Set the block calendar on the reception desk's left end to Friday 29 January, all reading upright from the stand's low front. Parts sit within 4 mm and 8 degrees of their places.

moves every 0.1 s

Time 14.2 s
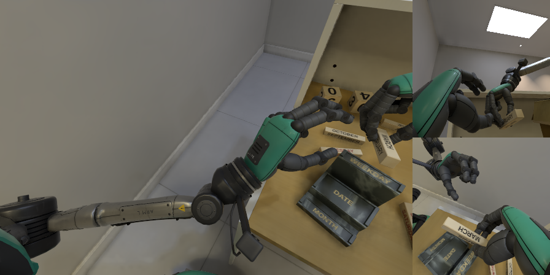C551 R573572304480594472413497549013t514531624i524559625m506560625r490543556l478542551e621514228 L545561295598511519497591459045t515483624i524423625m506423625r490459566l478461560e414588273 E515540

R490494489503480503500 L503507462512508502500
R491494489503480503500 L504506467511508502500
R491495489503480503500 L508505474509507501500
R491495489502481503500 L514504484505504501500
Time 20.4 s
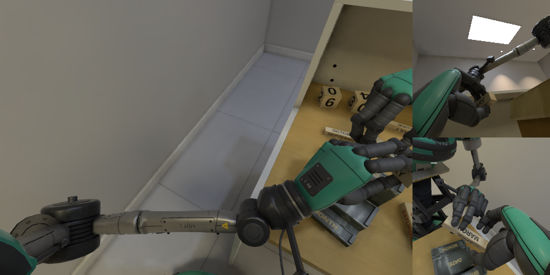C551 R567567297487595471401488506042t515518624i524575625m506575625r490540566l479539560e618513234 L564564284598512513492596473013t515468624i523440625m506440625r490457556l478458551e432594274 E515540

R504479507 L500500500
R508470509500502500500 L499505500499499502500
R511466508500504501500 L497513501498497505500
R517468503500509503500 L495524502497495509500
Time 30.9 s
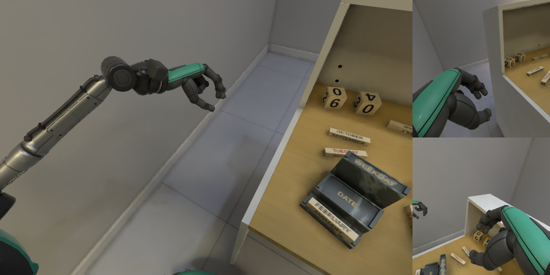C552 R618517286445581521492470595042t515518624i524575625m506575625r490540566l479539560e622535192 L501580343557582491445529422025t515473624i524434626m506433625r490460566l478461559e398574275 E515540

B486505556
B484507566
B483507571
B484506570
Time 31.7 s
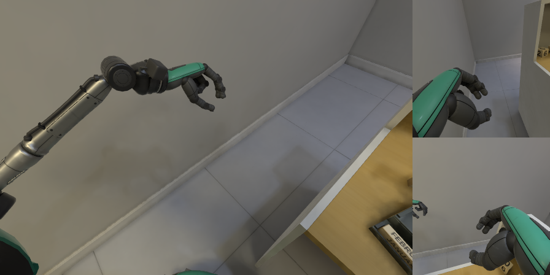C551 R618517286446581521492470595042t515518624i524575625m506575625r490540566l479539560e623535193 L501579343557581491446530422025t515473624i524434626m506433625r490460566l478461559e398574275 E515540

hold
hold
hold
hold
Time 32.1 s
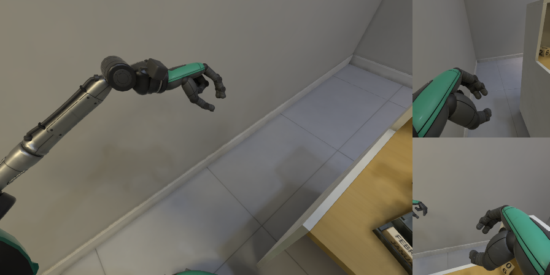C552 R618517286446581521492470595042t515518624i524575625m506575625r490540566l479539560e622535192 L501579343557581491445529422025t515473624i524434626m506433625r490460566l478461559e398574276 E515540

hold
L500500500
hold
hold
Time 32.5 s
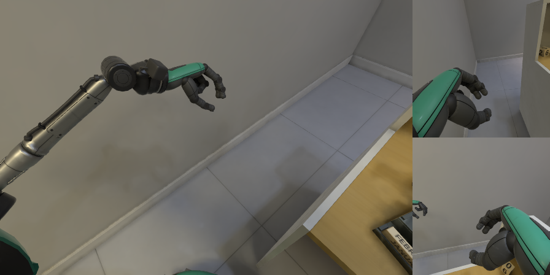C551 R618517286446581521492470595042t515518624i524575625m506575625r490540566l479539560e623535192 L501579343557581491445530422025t515473624i524434626m506433625r490460566l478461559e398574276 E515540

hold
hold
E491499
E468497
E434494
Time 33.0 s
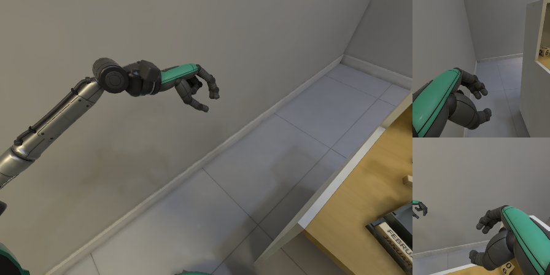C551 R614517293445581518487470595042t515518624i524575625m506575625r490540566l479539560e624535199 L494580343558581494450530419025t515473624i524434626m506433625r490460566l478461559e396574270 E512540

E399491
E371488
E355487
E353487
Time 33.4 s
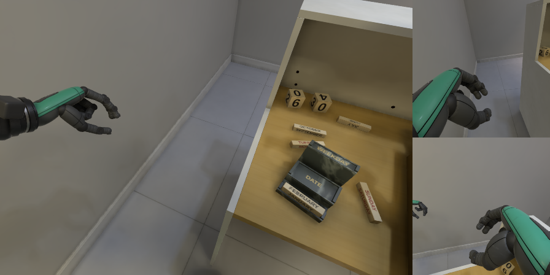C548 R570518339443581489444470577042t515518624i524575625m506575625r490540566l479539560e623536261 L440581326554581522495530405025t515473624i524434626m506433625r490460566l478461559e388575215 E483537

E366488
E393490
E431494
hold
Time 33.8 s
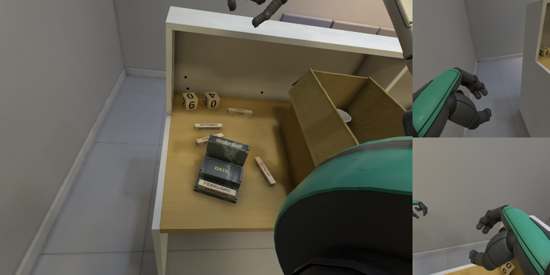C543 R518520358452581467417470547042t515518624i524575625m506575625r490540566l479539560e598538309 L405582292540581542535530411025t515473624i524434626m506433625r490460566l478461559e403577170 E458535

hold
hold
hold
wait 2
R498506503501501498500t500498500i500502500m500503500
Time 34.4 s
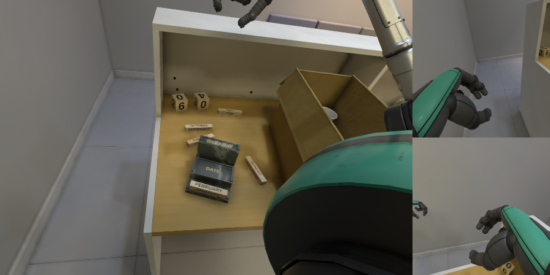C543 R514520358453581465415470544042t515518624i524575625m506575625r490540566l479539560e596538312 L403583290538581544537530412025t515473624i524434626m506433625r490460566l478461559e405577167 E457535

R496514508503503496500t500492500i500508500m500508500
R493526515505506492500t500487500i500513500m500513500
R490537520507509488500t500483500i500516500m500516500
R489545523508511486500
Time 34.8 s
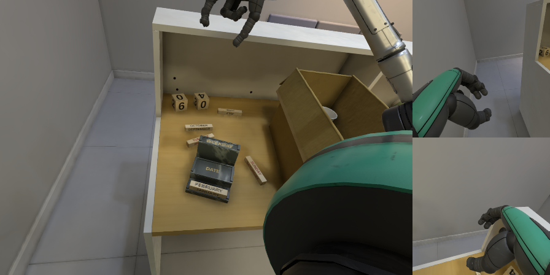C543 R512530364460588473416476549067t515506624i524588625m506588625r490540566l479539560e596538312 L403583290538581544537530412025t515473624i524434626m506433625r490460566l478461559e405577167 E457535

R488549523508512485500i500506500
R490551523507512485500t500498500
R490553522507512485500
R491554521507513485500
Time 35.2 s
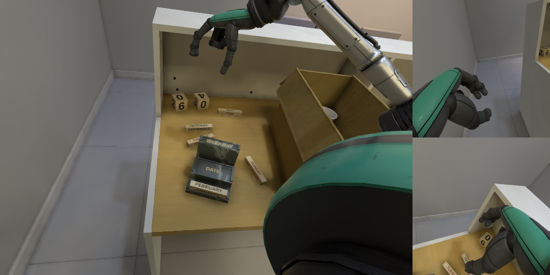C543 R508553374478597489422490562080t515499624i524594625m506594625r490540566l479539560e595538313 L403583290538581544537530412025t515473624i524434626m506433625r490460566l478461559e405577167 E457535

R492554521507513484500
R493552522507512484500
R493552524507512484500
R493550528507512484500
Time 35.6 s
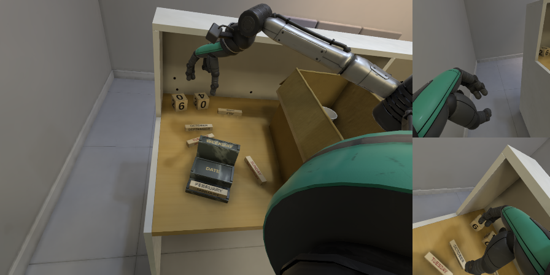C543 R506572383497600498431499572080t515499624i524594625m506594625r490540566l479539560e592533316 L403582290538581544537530412025t515473624i524434626m506433625r490460566l478461559e405577167 E457535

R493547531508512484500e472476522
R493542535509511485500e465478523
R492538539511510486500e457480524
R491532544512510486500e450483524
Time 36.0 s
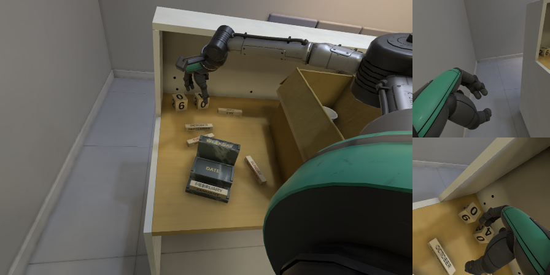C543 R505590399521597510444504583080t515499624i524594625m506594625r490540566l479539560e578524325 L403582290538581544537530412025t515473624i524434626m506433625r490460566l478461559e405577167 E457535

R491529546513509486500e442488523
R491525547513509487500e437491518
R491520547513508488500
R491512538511506492500
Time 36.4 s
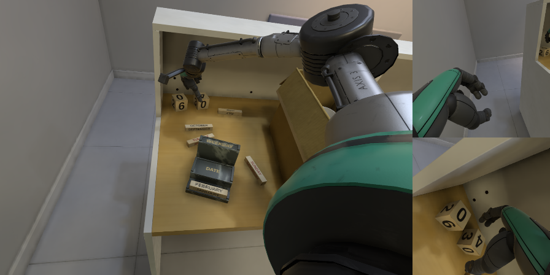C543 R503600418540589521455500589080t515499624i524594625m506594625r490540566l479539560e554521333 L403583290538581544537530412025t515473624i524434626m506433625r490460566l478461559e405577167 E457535

R494508525508503495500
R497502512505501498500
hold
R500499501
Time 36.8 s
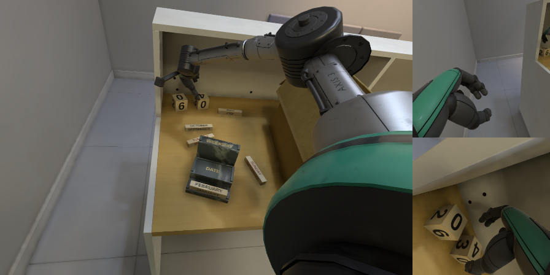C543 R502601423543587525456496590080t515499624i524594625m506594625r490540566l479539560e545523334 L403582290538581544537530412025t515473624i524434626m506433625r490460566l478461559e405577167 E457535

hold
hold
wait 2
R501498500
hold
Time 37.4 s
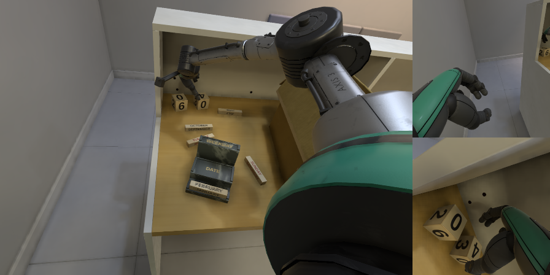C543 R502601423543587525456496590080t515499624i524594625m506594625r490540566l479539560e545523334 L403583290538581544537530412025t515473624i524434626m506433625r490460566l478461559e405577167 E457535

hold
hold
R503503501500501499500
R507507501
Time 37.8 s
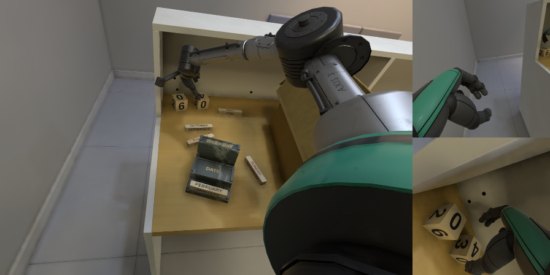C543 R502601423544586525456496590080t515499624i524594625m506594625r490540566l479539560e545523334 L403583290538581544537530412025t515473624i524434626m506433625r490460566l478461559e405577167 E457535

R512512502500501499500
R514514503
R514516504500501500500
R512516504
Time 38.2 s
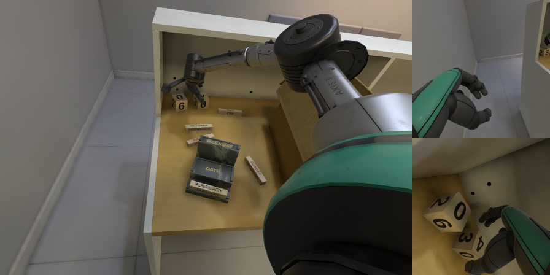C543 R508607424545586524458496591080t515499624i524594625m506594625r490540566l479539560e546526334 L403582290538581544537530412025t515473624i524434626m506433625r490460566l478461559e405577167 E457535

R508514503e495502500
R506510502e493500501
R502504501
hold
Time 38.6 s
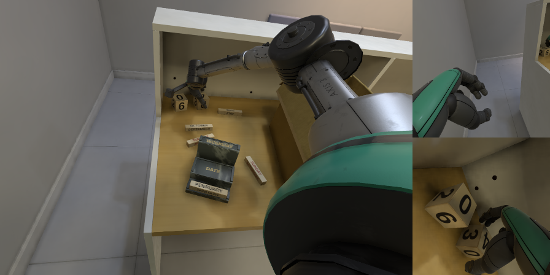C543 R510611425545586524458496591080t515499624i524594625m506594625r490540566l479539560e545526334 L403583290538581544537530412025t515473624i524434626m506433625r490460566l478461559e405577167 E457535

hold
hold
Rt500506500i500495500m500495500
hold
Rt500506500i500495500m500495500
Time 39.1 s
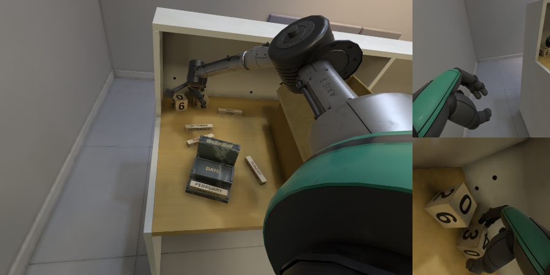C543 R510611425545586524458496591072t515503624i524590625m506590625r490540566l479539560e545526334 L403583290538581544537530412025t515473624i524434626m506433625r490460566l478461559e405577167 E457535

Rt500506500i500495500m500495500
Rt500506500i500495500m500495500
Rt500505500i500495500m500495500
Rt500505500i500495500m500495500
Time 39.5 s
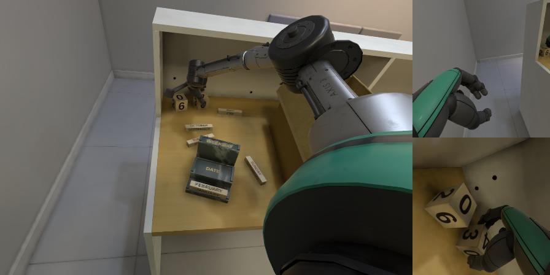C543 R510611425545586524458496591058t515510624i524584625m506584625r490540566l479539560e545526334 L403583290538581544537530412025t515473624i524434626m506433625r490460566l478461559e405577167 E457535

Rt500504500i500495500m500495500
Rt500504500i500495500m500495500
Rt500504500i500495500m500495500
Rt500504500i500495500m500495500
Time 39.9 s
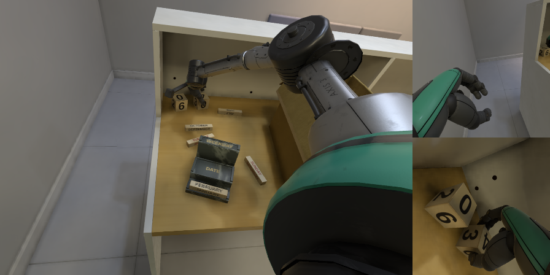C543 R510611425545586524458496591049t515515624i524578625m506579625r490540566l479539560e545526334 L403583290538581544537530412025t515473624i524434626m506433625r490460566l478461559e405577167 E457535

Rt500499500i500495500m501500500
Rt500504500i500499500m500499500
Rt501513499i499496500m500495499r500500498l500500498
Rt501521497i499493499m500491498r500500497l501500497
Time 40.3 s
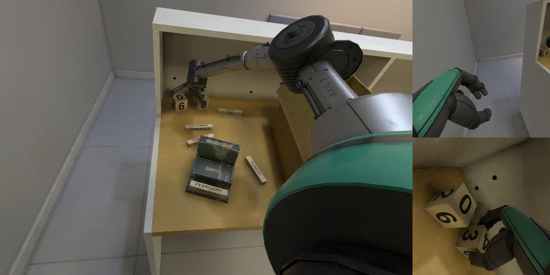C543 R510611425545586524458496591046t515516624i523577626m506577625r490540565l479539559e545526334 L403583290538581544537530412025t515473624i524434626m506433625r490460566l478461559e405577167 E457535

Rt501520496i499491498r500500497
R500497500t501521496i499488498m500488497r500500497l501501497
R500493500r500500497
R498486499r500500497l500500498
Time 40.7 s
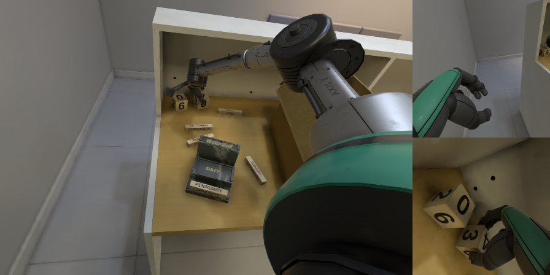C543 R510609425545586524458496591045t515517624i523576625m507577625r490540561l479540555e545526334 L403583290538581544537530412025t515473624i524434626m506433625r490460566l478461559e405577167 E457535

R494478496r500500497l500500498
R491474496
R491478496t502521496r500501497l500501498
R494486497
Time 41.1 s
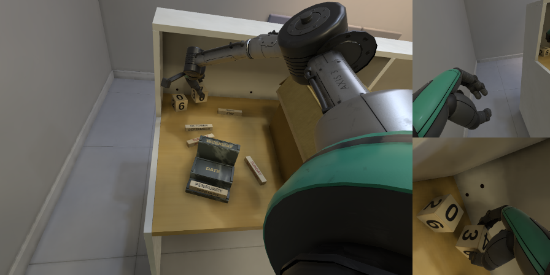C543 R507601424544586525458496591045t515517624i523576625m507576625r490540558l479541553e546522334 L403583290538581544537530412025t515473624i524434626m506433625r490460566l478461559e405577167 E457535

hold
Rr499501499l500501498
hold
hold
R501498498500497499500r500502499
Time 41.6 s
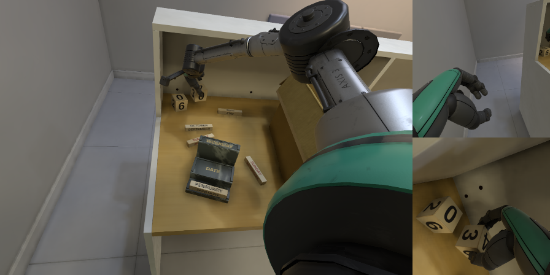C543 R506600423545586524458496590045t516517625i523576625m507576625r490542556l478542551e546521333 L403583290538581544537530412025t515473624i524434626m506433625r490460566l478461559e405577167 E457535

R502497496501494498500
R504496493502490497500
R506496490503486496500
R506494488504482495500
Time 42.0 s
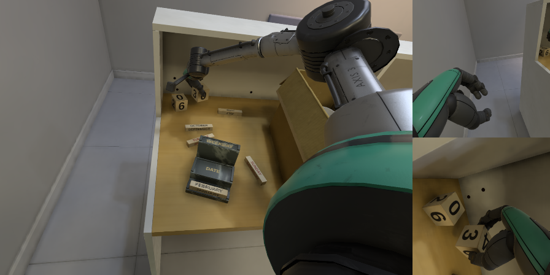C543 R507599421544584532446496584045t516517625i523576625m507576625r490543556l478542551e552519332 L403583290538581544537530412025t515473624i524434626m506433625r490460566l478461559e405577167 E457535

R507494486503481495500
R507493485502480495500
R508493484502480495500
R508492483502480495500
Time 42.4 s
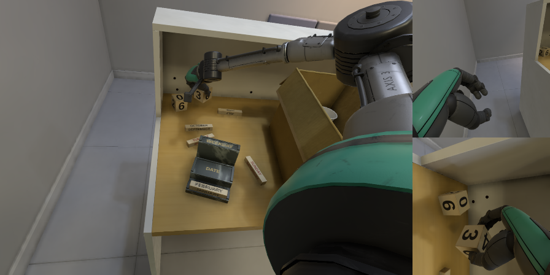C543 R510596415538579549423498563045t516517625i523576625m507576625r490543556l478542551e566517329 L403583290538581544537530412025t515473624i524434626m506433625r490460566l478461559e405577167 E457535

R508491482501481495500
R508490481500481495500t500521495m499490497
R508490480500481495500
R509490478499481495500
